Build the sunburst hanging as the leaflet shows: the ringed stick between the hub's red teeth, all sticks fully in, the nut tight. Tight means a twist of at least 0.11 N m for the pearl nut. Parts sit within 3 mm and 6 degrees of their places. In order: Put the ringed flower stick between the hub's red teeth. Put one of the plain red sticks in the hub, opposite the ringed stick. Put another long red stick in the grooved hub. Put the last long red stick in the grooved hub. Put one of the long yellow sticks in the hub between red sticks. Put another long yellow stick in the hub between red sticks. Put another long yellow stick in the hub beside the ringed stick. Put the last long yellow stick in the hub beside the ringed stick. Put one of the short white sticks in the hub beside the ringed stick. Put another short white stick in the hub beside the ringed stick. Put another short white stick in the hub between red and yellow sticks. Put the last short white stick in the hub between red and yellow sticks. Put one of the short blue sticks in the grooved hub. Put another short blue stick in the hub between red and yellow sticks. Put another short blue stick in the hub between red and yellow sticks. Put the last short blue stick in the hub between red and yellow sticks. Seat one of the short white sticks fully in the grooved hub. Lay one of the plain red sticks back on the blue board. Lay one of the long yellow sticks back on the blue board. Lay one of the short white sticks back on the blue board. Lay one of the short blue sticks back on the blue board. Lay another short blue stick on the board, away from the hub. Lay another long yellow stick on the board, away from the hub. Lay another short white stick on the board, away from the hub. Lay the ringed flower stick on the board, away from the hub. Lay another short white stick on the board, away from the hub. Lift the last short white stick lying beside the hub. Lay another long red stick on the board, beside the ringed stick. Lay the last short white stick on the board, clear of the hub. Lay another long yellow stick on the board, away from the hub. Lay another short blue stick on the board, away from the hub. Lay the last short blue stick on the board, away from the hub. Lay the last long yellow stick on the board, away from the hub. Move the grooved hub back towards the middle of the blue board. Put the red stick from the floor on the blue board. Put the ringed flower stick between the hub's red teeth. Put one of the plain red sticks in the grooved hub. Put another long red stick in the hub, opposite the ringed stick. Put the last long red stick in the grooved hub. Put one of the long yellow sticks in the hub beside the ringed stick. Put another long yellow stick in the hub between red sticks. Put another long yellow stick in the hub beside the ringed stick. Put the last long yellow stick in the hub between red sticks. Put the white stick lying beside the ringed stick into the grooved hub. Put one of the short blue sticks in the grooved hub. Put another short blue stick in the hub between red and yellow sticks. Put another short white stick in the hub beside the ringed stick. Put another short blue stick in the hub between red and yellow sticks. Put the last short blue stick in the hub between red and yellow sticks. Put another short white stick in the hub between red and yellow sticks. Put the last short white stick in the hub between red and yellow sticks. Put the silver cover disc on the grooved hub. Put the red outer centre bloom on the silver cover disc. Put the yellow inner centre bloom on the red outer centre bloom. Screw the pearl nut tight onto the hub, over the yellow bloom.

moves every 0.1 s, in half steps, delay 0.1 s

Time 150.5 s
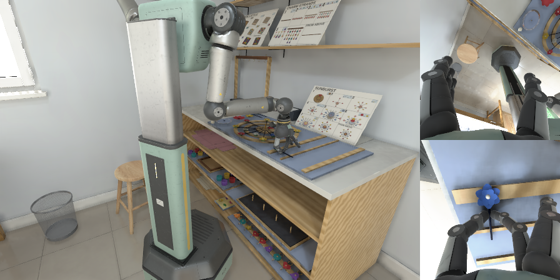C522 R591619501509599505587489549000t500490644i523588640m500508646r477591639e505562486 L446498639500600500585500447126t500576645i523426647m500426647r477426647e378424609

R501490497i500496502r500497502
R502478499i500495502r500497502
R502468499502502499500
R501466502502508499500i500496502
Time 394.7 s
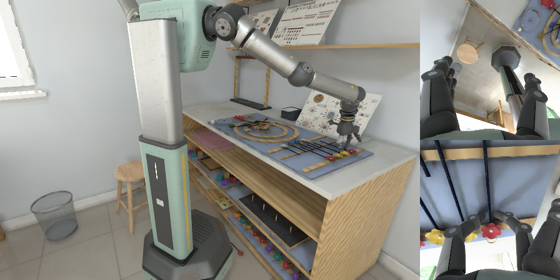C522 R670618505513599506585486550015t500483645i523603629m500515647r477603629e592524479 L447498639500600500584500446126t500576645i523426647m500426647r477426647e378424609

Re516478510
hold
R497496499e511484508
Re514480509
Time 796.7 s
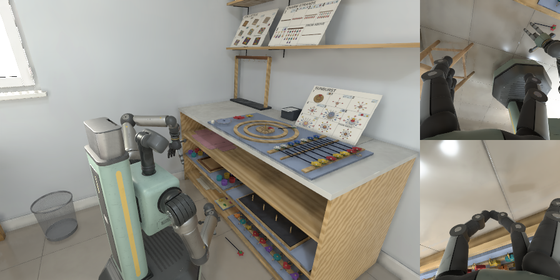C522 R508803550517597515474490596000t500491645i523600631m500505647r477600631e490742454 L439681602500600500566500425126t500576645i523426647m500426647r477426647e366607593

R551544534504452493500i500494505r500494504
R550542532504468496500i500496503r500495504
R547536530504484499500i500498501r500496503
R539528524
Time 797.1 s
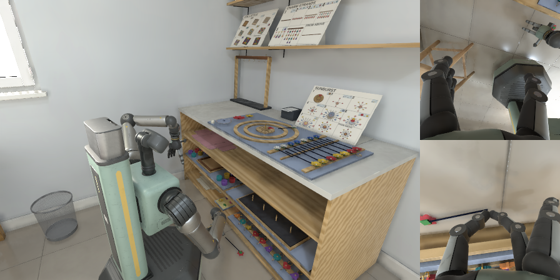C522 R520813557516596522443490582000t500491645i523593637m500505647r477594636e501737460 L439681602500600500566500425126t500576645i523426647m500426647r477426647e365607593

R525518518t500503498r500498501
R515510510
R507504504t500502498m500495497
hold
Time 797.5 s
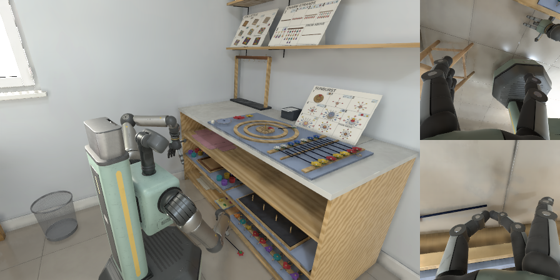C522 R525817560515596523443490582000t500491645i523591638m500505647r477591638e503735464 L439681602500600500566500425126t500576645i523426647m500426647r477426647e365607592

Rm500495498
hold
hold
hold
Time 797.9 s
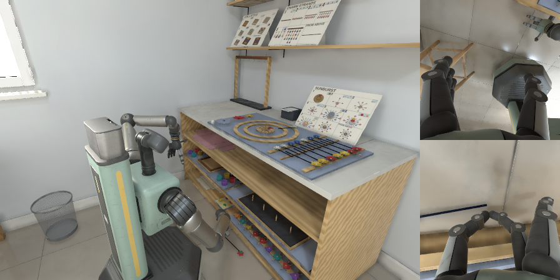C522 R525817561515596523443489582000t500491644i523591638m500505647r477591638e503735464 L439681602500600500566500425126t500576645i523426647m500426647r477426647e365607592

hold
R499498501
Rm500496498
Rt500502499
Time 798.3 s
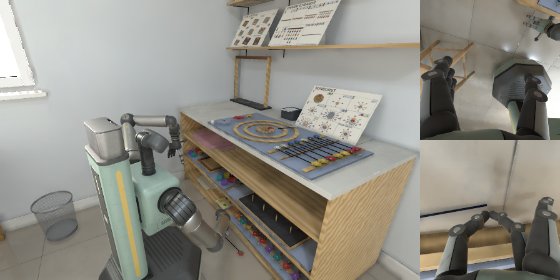C522 R525817561515596523443489582000t500491644i523591638m500505647r477591638e503735464 L439681602500600500566500425126t500576645i523426647m500426647r477426647e365607592

hold
hold
hold
hold
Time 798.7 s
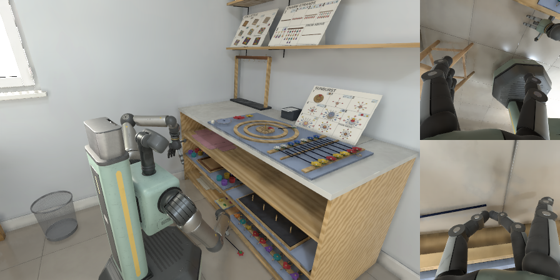C522 R525817561515596523443489582000t500490644i523591638m500505646r477591638e503735464 L439681602500600500566500425126t500576645i523426647m500426647r477426647e365607592

hold
hold
hold
hold
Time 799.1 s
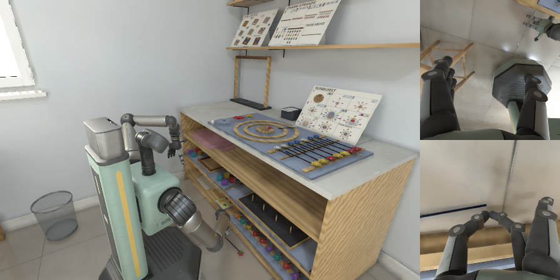C522 R525817561515596523443489582000t500490644i523591638m500505646r477591638e503735464 L439681602500600500566500425126t500576645i523426647m500426647r477426647e365607592

hold
hold
hold
Rt500502499
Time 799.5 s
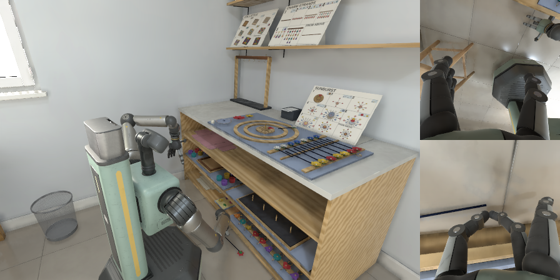C522 R525817561515596523443489582000t500490644i523591638m500505646r477591638e503735464 L439681602500600500566500425126t500576645i523426647m500426647r477426647e365607592

hold
hold
Rm500497498
hold
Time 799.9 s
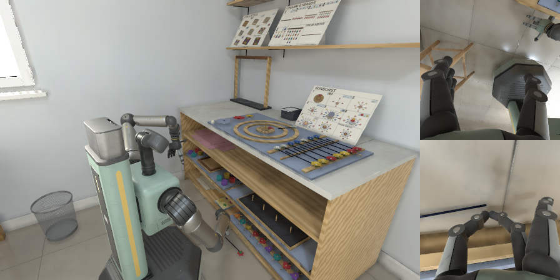C522 R525817561515596523443489582000t500490644i523591638m500505646r477591638e503735464 L439681602500600500566500425126t500576645i523426647m500426647r477426647e365607592

hold
hold
hold
hold
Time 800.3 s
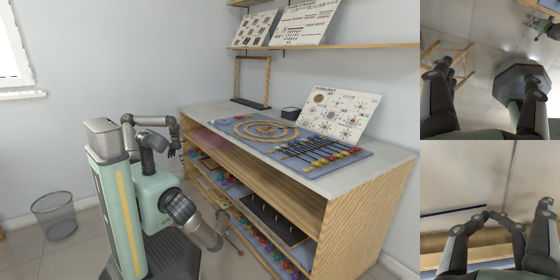C522 R525817561515596523443489582000t500490644i523591638m500505646r477591638e503735464 L439681602500600500566500425126t500576645i523426647m500426647r477426647e365607592

hold
hold
hold
hold
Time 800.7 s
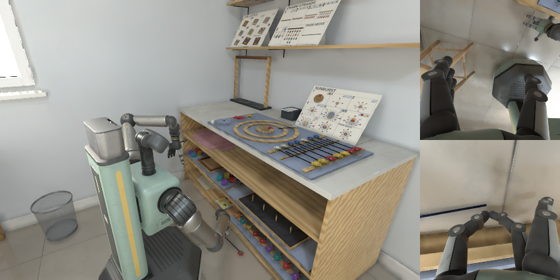C522 R525817561515596523443489582000t500490644i523591638m500505646r477591638e503735464 L439681602500600500566500425126t500576645i523426647m500426647r477426647e365607592

hold
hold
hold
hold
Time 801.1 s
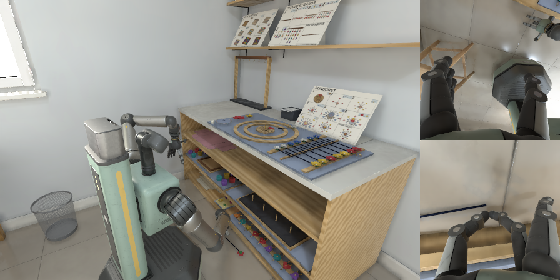C522 R525817561515596523443489582000t500490644i523591638m500505646r477591638e503735464 L439681602500600500566500425126t500576645i523426647m500426647r477426647e365607592

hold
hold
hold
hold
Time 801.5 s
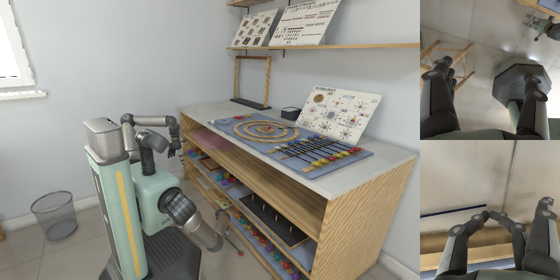C522 R525817561515596523443489582000t500490644i523591638m500505646r477591638e503735464 L439681602500600500566500425126t500576645i523426647m500426647r477426647e365607592

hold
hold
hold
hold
